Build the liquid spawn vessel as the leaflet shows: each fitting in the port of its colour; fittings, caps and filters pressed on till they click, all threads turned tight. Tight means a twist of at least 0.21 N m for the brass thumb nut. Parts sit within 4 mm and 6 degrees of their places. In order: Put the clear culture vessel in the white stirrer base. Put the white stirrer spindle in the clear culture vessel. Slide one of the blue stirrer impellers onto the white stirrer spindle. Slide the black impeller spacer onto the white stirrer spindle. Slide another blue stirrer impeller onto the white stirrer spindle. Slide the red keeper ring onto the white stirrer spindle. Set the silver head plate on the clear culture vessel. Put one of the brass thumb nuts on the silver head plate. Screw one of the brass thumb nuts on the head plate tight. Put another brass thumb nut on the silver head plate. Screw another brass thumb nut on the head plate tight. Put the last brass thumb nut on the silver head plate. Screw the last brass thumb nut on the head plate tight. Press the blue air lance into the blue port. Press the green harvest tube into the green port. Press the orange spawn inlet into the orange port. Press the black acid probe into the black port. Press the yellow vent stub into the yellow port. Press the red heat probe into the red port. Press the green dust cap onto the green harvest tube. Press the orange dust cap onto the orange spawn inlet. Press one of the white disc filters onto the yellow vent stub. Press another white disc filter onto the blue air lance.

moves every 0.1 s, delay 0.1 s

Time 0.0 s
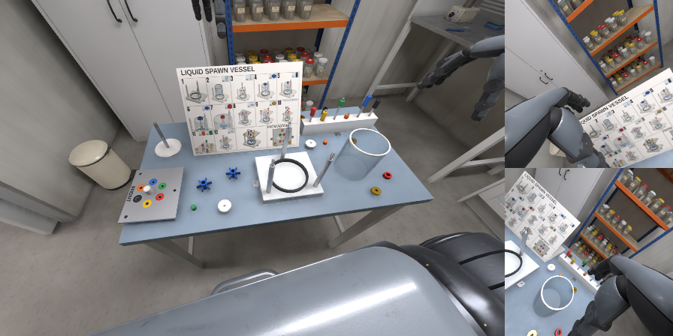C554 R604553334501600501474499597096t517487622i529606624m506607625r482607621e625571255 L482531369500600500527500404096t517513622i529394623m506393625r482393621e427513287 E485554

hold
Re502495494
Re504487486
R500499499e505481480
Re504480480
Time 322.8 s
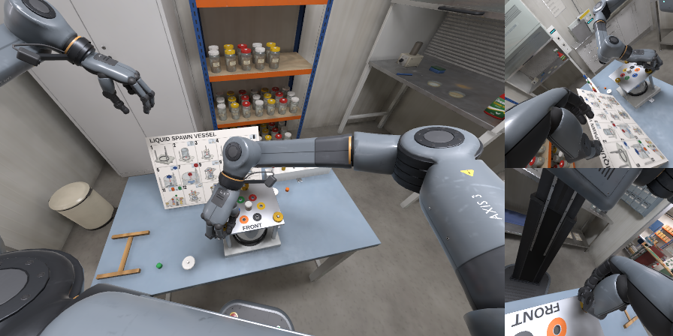C549 R483621301498600495444495417000t530547617i524556623m506560623r486543556e575554301 L418566364500600500402500482040t516482623i526425625m506425625r487460567e386538281 E510548

R500492507500500501500t493507498i499493498m500490496r500499503
R499486507500499501500t491488504i501508501m500503499r500497506
R499487506t490474506i502517501m500512500r500499506
R499492506501500500500t490471506i502517501m500514501r500498507
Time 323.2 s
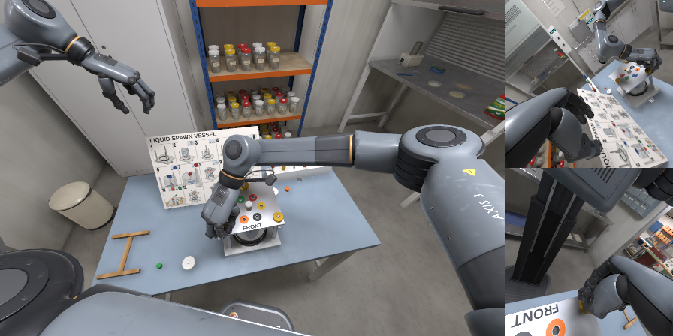C549 R483617302496600495445494417010t523537621i525563624m506564623r487541561e575552301 L418566364500600500402500482040t516482623i526425625m506425625r487460567e386538280 E510548

Rt493482503r500500506
Rt496493500m500504500
hold
R501499499
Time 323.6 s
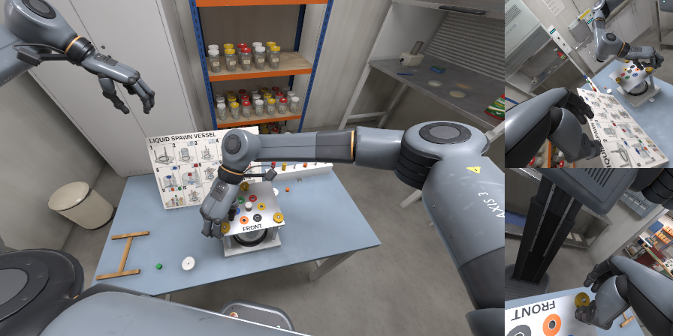C549 R483616302497600495445495417038t517519623i526574625m506574624r487541567e574552301 L418566364500600500402500482040t516482623i526425625m506425625r487460567e386538280 E510548

R500490500
R501479500501498500500
R508474497503490499500
R517473495505480498500
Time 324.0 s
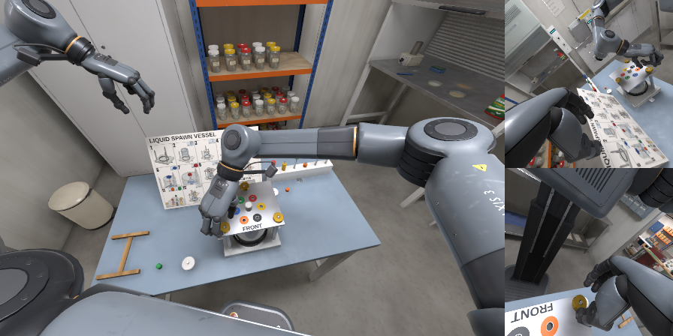C549 R485609301498600497451497413038t517519623i526574625m506574624r487541567e575547300 L418567364500600500402500482040t516482623i526425625m506425625r487460567e386538280 E510548

R527478495503473498500
R534484498501471499500
R538490503500470500500
R541493506500469500500
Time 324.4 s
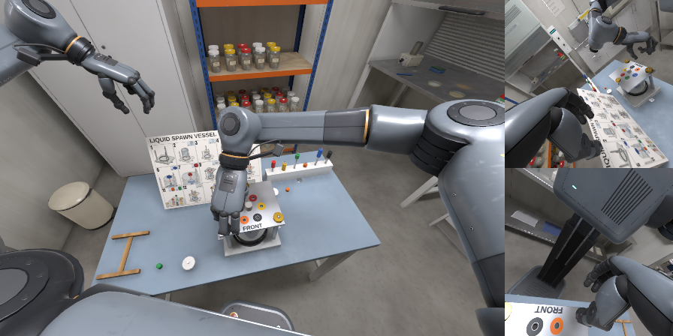C549 R499601301499600501491501400038t517519623i526574625m506574624r487541567e577542300 L418566364500600500402500482040t516482623i526425625m506425625r487460567e386538280 E510548

R542496510499469500500
R542498515500470499500
R541500519500470499500e507490496
R541502523500470499500e506479494
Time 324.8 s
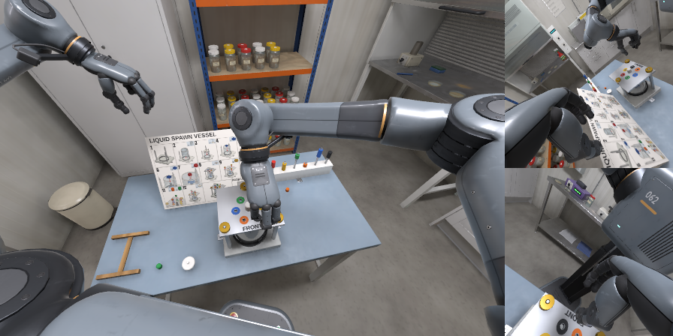C549 R514600306499600500531501405038t517519623i526574625m506574624r487541567e582538298 L418566364500600500402500482040t516482623i526425625m506425625r487460567e386538280 E510548

R542503528500469499500e500468493 L500500500
R542504532500469499500e498464491
R541505536500470500500e497468491
R541506540500469500500e500480493
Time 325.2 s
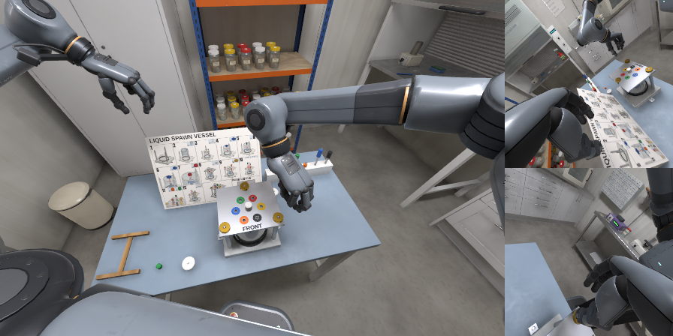C549 R532601318500600500570500428038t517519623i526574625m506574624r487541567e582525294 L418567364500600500402500482040t516482623i526425625m506425625r487460567e386538280 E510548

R540506544501469500500e504491495
R539508547501470500500
R537509550501470500500
R536510553501470500500
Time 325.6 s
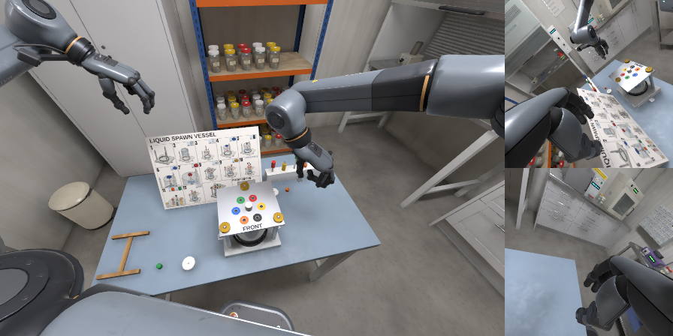C549 R551604341499600500596501472038t517519623i526574625m506574624r487541567e584523292 L418567364500600500402500482040t516482623i526425625m506425625r487460567e386538280 E510548

R534510554501471499500
R532511556501471500500
R529512557501471500500
R528513557501472500500
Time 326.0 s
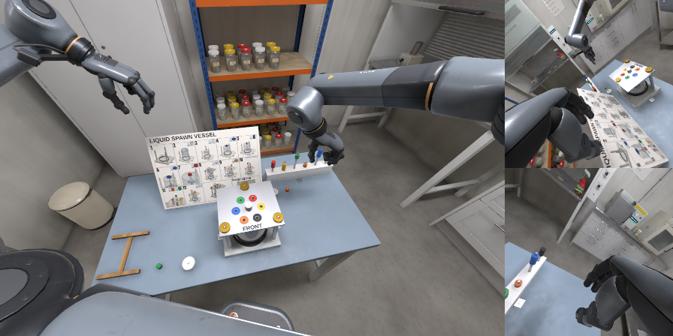C549 R564609365499600499599501515038t517519623i526574625m506574624r487541567e585527294 L418567364500600500402500482040t516482623i526425625m506425625r487460567e386538280 E510548

R525514557501472500500
R522514555502473500500
R517514545502476500500
R512513533502481500500
